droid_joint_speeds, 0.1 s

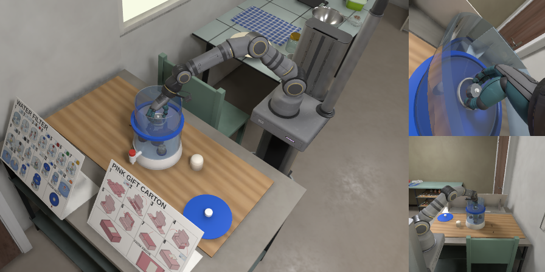R joints 57 45 28 72 -13 33 -15, 544 -340 223, -2 0 -100, 94 -33 -2, 38, tips 13 14 104, 20 64 105, 5 65 105. Torso joints 578. Base. Camera 1317 350 1317, -57 -34 -75, -61 78 11

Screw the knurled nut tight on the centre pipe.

[-0.07, 0.73, 0.48, -1.17, 0.02, 1.24, -1.51, 0.50, 0.000, 0.000, 0.000, 0.000, 0.000, 0.000, 0.000, 0.000, 0.000, 0.000, 0.000, 0.000, 0.00]
